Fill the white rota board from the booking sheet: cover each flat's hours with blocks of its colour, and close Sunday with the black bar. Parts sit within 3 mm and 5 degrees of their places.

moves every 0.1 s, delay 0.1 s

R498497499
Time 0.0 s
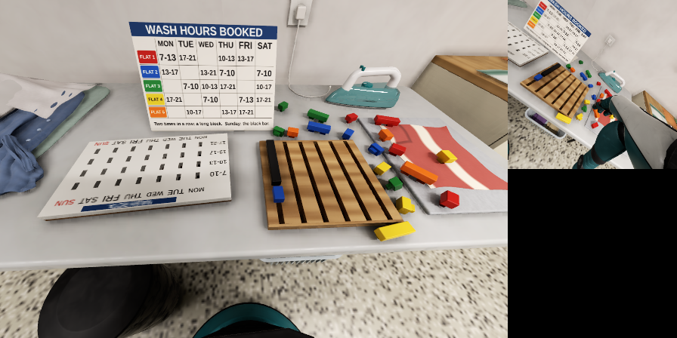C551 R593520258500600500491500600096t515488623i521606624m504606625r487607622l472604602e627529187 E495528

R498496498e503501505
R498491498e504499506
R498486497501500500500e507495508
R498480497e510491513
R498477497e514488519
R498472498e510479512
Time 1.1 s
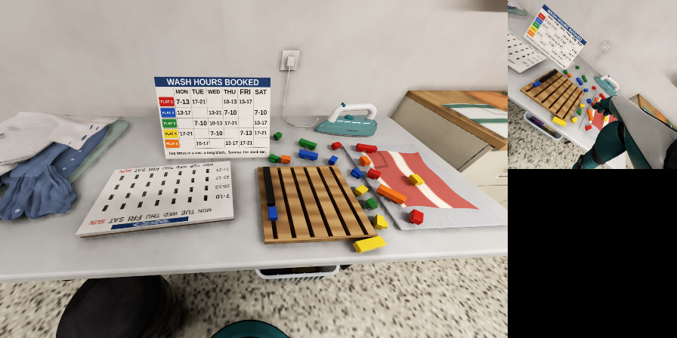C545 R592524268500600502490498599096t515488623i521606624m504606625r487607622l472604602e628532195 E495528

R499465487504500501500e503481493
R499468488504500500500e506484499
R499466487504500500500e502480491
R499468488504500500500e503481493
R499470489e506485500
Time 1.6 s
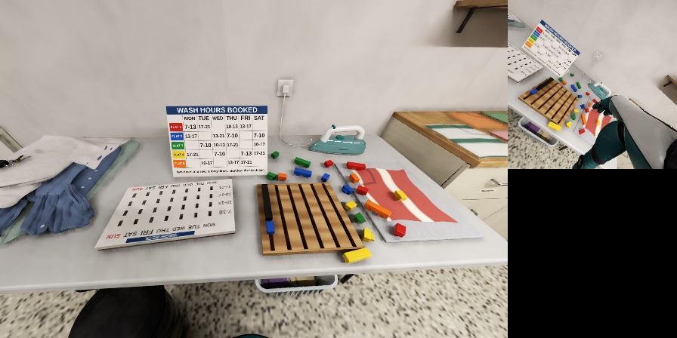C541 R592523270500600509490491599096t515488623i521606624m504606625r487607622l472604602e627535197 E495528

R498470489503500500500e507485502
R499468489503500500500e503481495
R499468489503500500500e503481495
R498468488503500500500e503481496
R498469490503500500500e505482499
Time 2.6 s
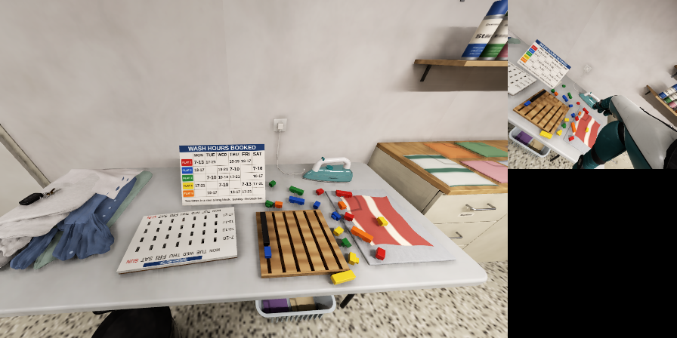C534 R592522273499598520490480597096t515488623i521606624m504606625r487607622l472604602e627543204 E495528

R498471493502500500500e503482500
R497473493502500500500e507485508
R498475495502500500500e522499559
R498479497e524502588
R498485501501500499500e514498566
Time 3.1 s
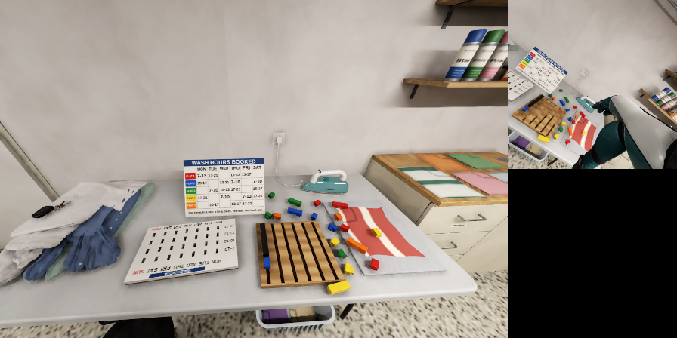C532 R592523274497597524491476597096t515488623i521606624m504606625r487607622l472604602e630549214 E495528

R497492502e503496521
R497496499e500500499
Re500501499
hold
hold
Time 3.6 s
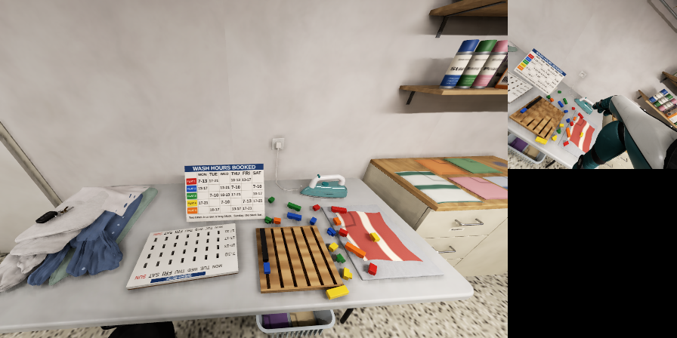C531 R591524275498597525490475596096t515488623i521606624m504606625r487607622l472604602e633552231 E495528

hold
E497506
E487526
E472555
E460579
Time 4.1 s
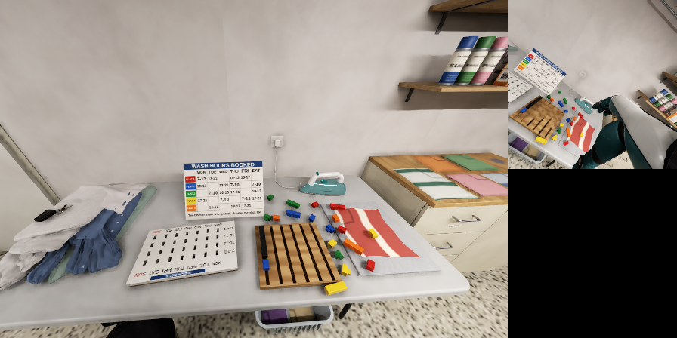C533 R591523277498597525489475596096t515488623i521606624m504606625r487607622l472604602e633552233 E494530

E457585
E466566
hold
hold
hold
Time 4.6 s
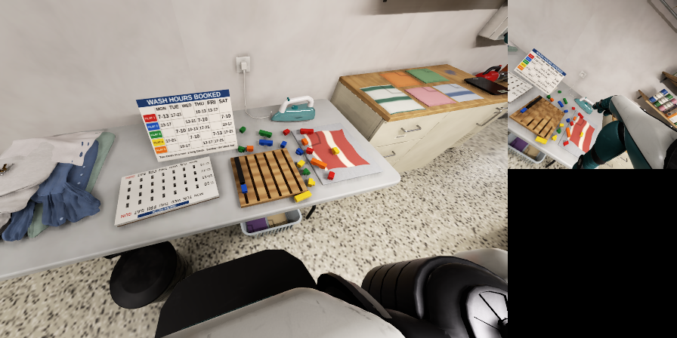C553 R581517294493597524472475593096t515488623i521606624m504606625r487607622l472604602e630545259 E484550

hold
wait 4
Ri501500500r500489501l500498501
Ri502500500m501500500r500458494l502476507
Ri502500500m502500500r502437467l506446496
Rm502500500r503449447l507439468
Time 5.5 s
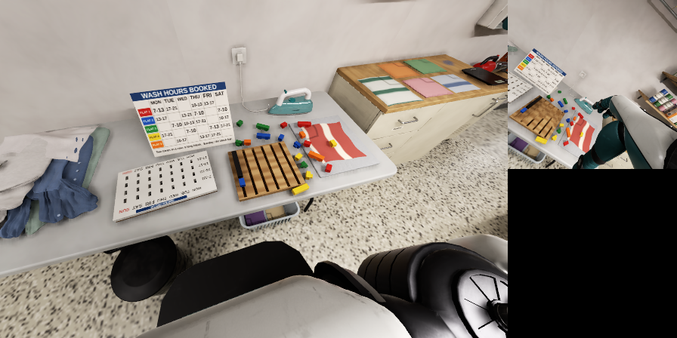C555 R580516296493597524471475592096t515488623i522605624m504606625r487591622l472598605e630544261 E483552

Rr502476456l504462454
Rr501496479l502489463
Rl500500484
Rr500501495l501500495
R497496501r500501496l500500498
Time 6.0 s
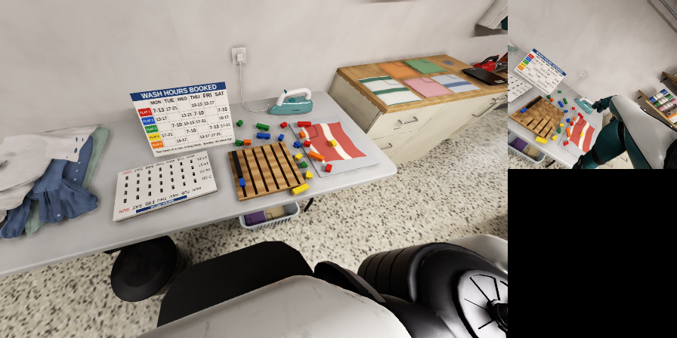C555 R580516296493597524471475592096t515488623i523606624m506606625r490539570l479539562e630544261 E483552

R497495503r500500498
R497493508500499501500r500500499
R498491515
R498490522501499501500e498498510
R498489529501499502500e496498518
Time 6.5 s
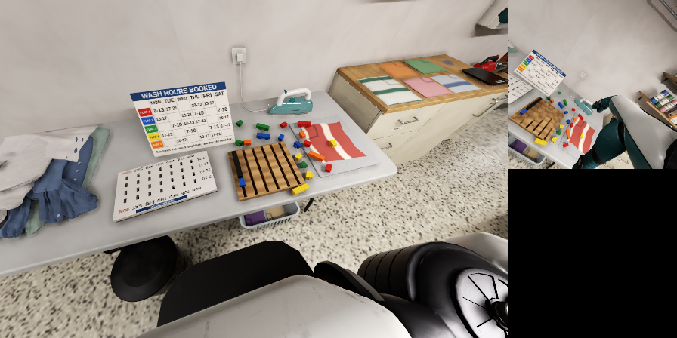C555 R580515299492597524470475592096t515488623i523606624m506606625r490540566l478539560e629544264 E483552

R498489535501499502500e495499523
R498489542501500502500e493500526
R499492549500500503500e492502528
R499497556500501503500e490505530
R500504561499502503500e488510532
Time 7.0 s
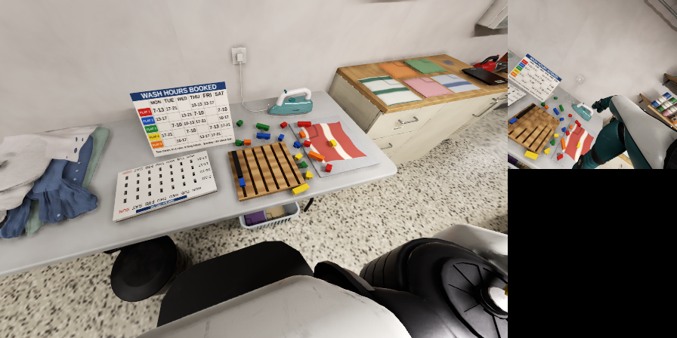C555 R580511317488596524470473592096t515488623i523606624m506606625r490540566l478539560e626544276 E483552

R501511567498504502500e486515533
R502520571497505502500e485520532
R504532573496506501500e483525530
R505545572495507500500
R507558570493508499500
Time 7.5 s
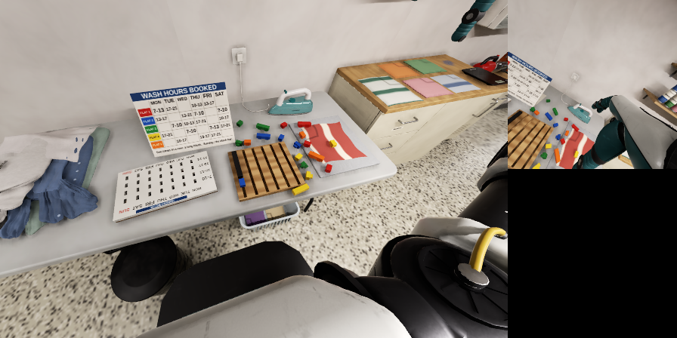C555 R582520349484597520476477594096t515488623i523606624m506606625r490540566l478539560e618552293 E483552

R513565564492514500500
R525564556490525505500
R536560546490535508500
R541563538490541510500
R542569532490542509500
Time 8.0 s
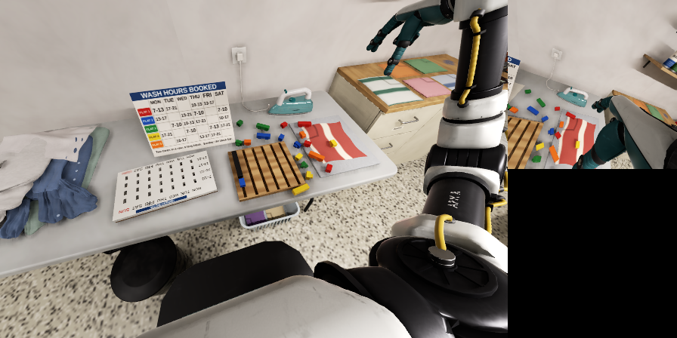C555 R589548377483598510502491600096t515488623i523606624m506606625r490540566l478539560e609569302 E483552

R541574525490542507500
R540576517491540503500
R538576508492537500500
R536574499492534497500
R534569492493532495500
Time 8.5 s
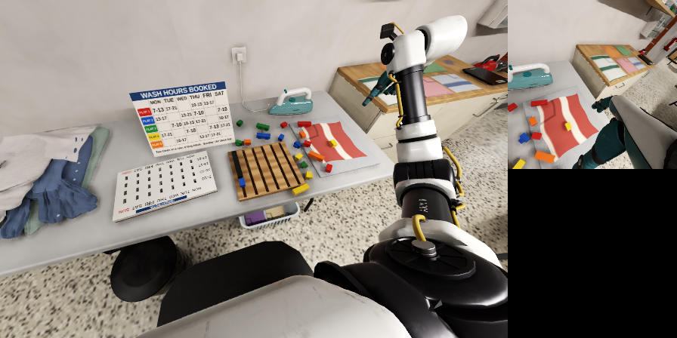C555 R611588391477597506569512571096t515488623i523606624m506606625r490540566l478539560e602584302 E483552

R531563487494528493500
R527556484495524492500
R523549482495521491500
R519541482496517492500
R515533484496514493500
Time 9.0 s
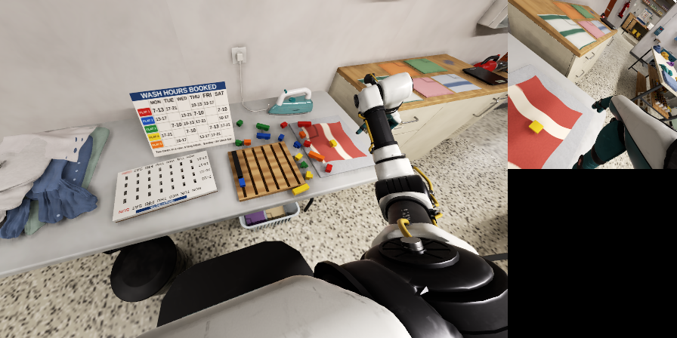C555 R626619385490599504594508532096t515488623i523606624m506606625r490540566l478539560e597595299 E483552

R512525486497510494500
R507517489498507495500
R504509492499504496500
R502503495
hold
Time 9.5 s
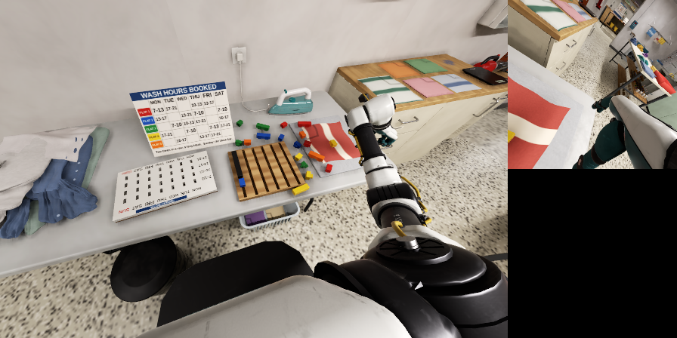C555 R632632380499600500599501516096t515488623i523606624m506606625r490540566l478539560e594600296 E483552

hold
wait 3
R498497498
R498496498
hold
hold
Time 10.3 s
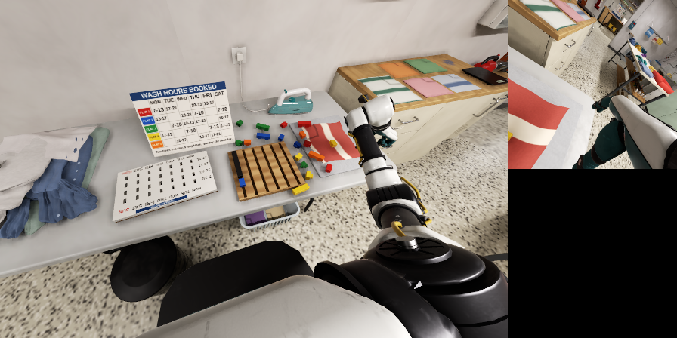C555 R632632379500600500599500516096t515488623i523606624m506606625r490540566l478539560e595601296 E483552

hold
R499506498t500510501i500486501m500489500
R499516498t500512501i500485501m500488500
R499529498t500513501i501487500m500488500
R499534499t500512500i501489500m500488500
R500533499500501500500t500513500i500488500m500488500
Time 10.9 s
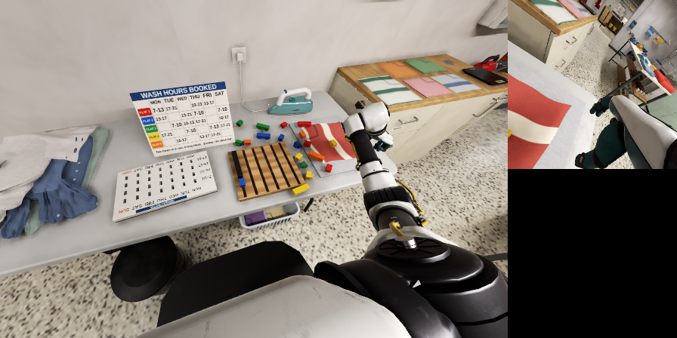C555 R632640379500600500599500516076t515501624i524590625m506593625r490540566l478539560e593602295 E483552

R499525499t500512500i500488500m500488500
R499513498t500511500i500488500m500488500
R499503498t500510500i500495500m500488500
Rt500508500i500495500m500495500
Rt500502500m500496500
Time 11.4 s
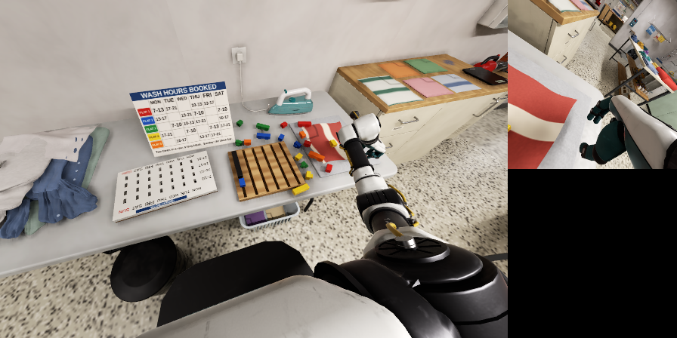C555 R632649379500600500599500515043t515517624i524574625m506576625r490540566l478539560e590606295 E483552

Rt500503500
Rt500505499i500497499m500496499r500500499l501500499 B502500501
Rt500501500i500499500m500499500r500501500l501500500 B510499507
Rt500501500r500500501 B521497515
Rt500499500i500501500r500500501 B531496522
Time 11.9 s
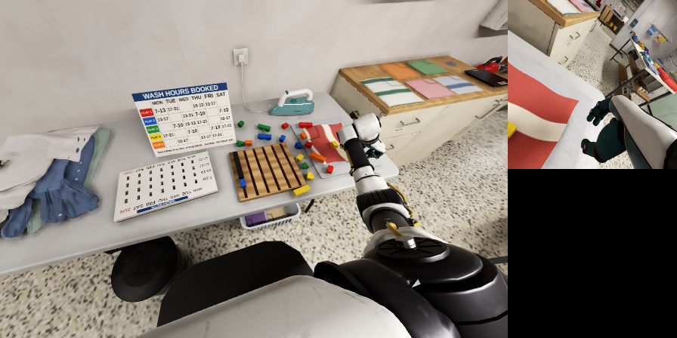C554 R632648380500600500599500515032t515523624i524570625m506571625r490540566l479539560e590606296 E483552

Ri500501500 B536496525
B535496524
B530497521
B520498514
hold
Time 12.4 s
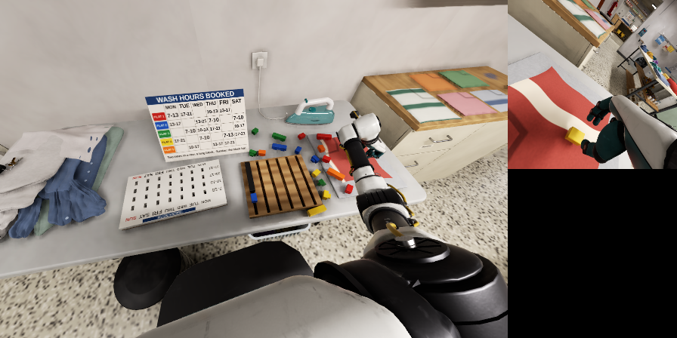C555 R632649378500600499599500515034t515522624i524571625m506571625r490540567l479539560e591605292 E483552

hold
hold
hold
hold
hold
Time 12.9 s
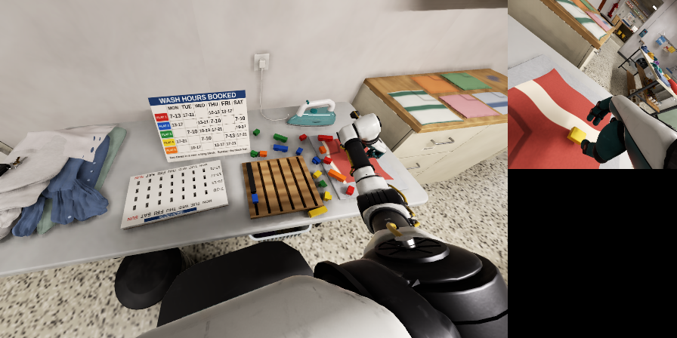C555 R632649379500600500599500515034t515522624i524571625m506571625r490540567l479539560e590605296 E483552

hold
hold
hold
R499506497
R499515497
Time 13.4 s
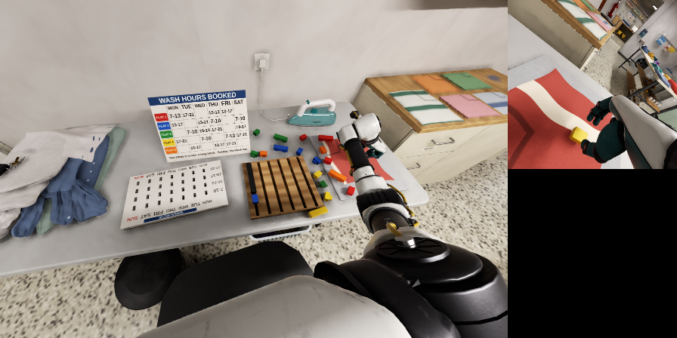C555 R632649379500600500599500515034t515522624i524571625m506571625r490540567l479539560e590605295 E483552

R499521498
R499519499
R499516499
R499511498
R499505498
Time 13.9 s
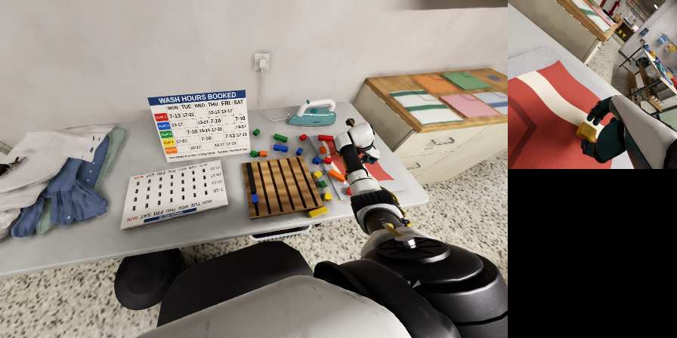C555 R632659379500600500599500515034t515522624i524571625m506571625r490540567l479539560e587607295 E483552

hold
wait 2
Rt500504500i500495500m500495500
hold
Rt500504500i500495500m500495500
Rt500503500i500495500m500495500
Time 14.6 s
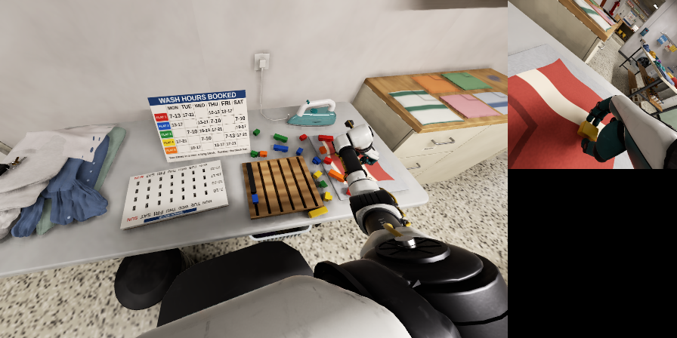C555 R632660378500600500599500515027t515525624i524568625m506568625r490540567l479539560e586608295 E483552

Rt500503500i500495500m500495500
R500498499t500503500i500495500m500495500
Rt500501500i500499500m500499500
Rt500507498i499498499m500497498r500500498l500500499
Rt501514496i499495498m500494497r500500497l500500497
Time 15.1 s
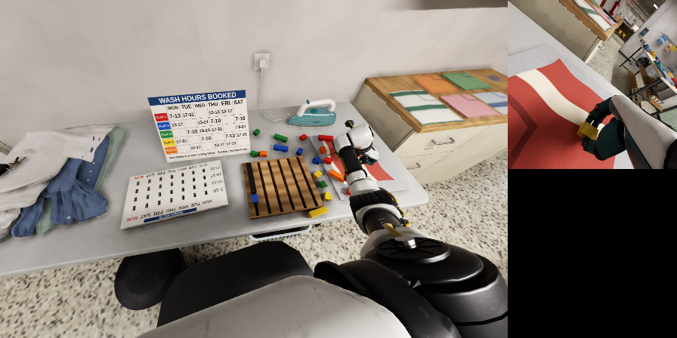C555 R632660379500600500599500515022t515526625i524563626m506563626r490540567l479539560e586608296 E483552

Rt501517495i499492497m500492496
Rr500500497l501500497
R499496498t501516496i499492498m499491497r500500497l501501497
R499485499r500500497
R498473499501498500500r500500497l500500498
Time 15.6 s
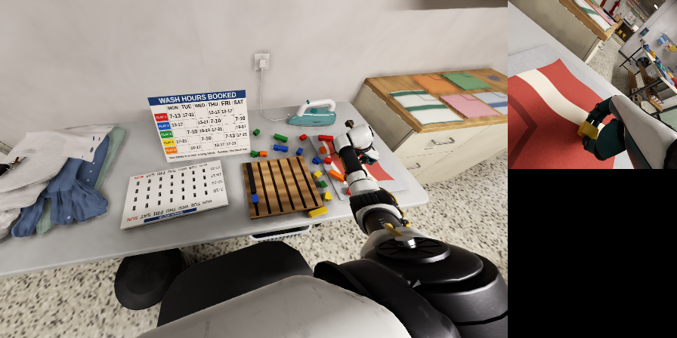C555 R632660378500600500599500515019t515528624i524563625m506563625r490540562l479540555e586608295 E483552

R489466499501493500500r500500497l500500498
R477468497500487499500
R467476497500482499500t502517495r500501497l500501498
R464485498501480499500
R463493498501480500500
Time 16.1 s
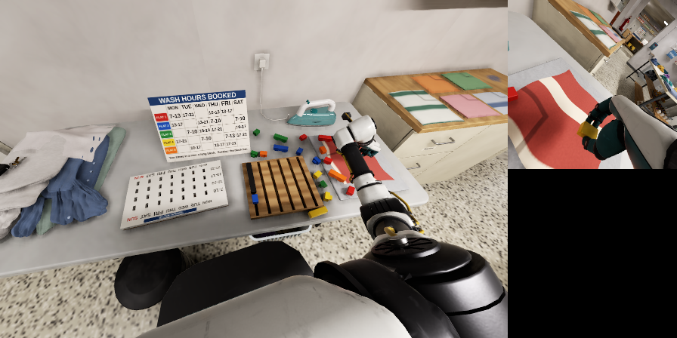C555 R623647378501600501594498534019t515528624i524562625m506562625r490540558l479540552e592608289 E483552

R463497499501480500500
R462499499501479500500r499501499l500501499
R463499498501479500500
R463498498501479500500
R463499498501479500500t501517495r500502499
